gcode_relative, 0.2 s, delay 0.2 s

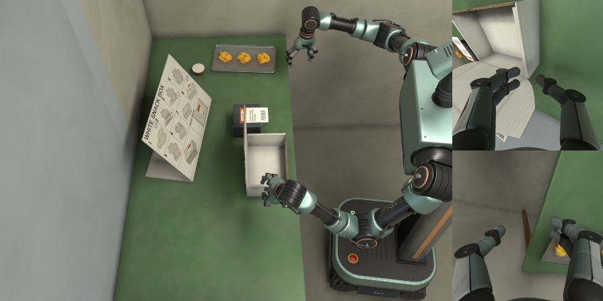R 469 -514 870, 10 0 -100, 91 40 9, 73, tips 0 -46 145, 12 45 147, -12 44 147. L 556 157 910, 38 -47 -79, 6 87 -49, 25, tips 0 22 145, 12 -20 147, -12 -20 147. Base. Camera 495 956 2368, 13 -54 -83, -99 -14 -6

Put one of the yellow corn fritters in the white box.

T1 G91 G1 X-11.4 Y-29.3 Z-3.1 A-1.3 B1.6 C-6.7 S73.4
T2 G91 G1 X0.0 Y0.0 Z0.0 A0.0 B0.0 C0.0 S24.6
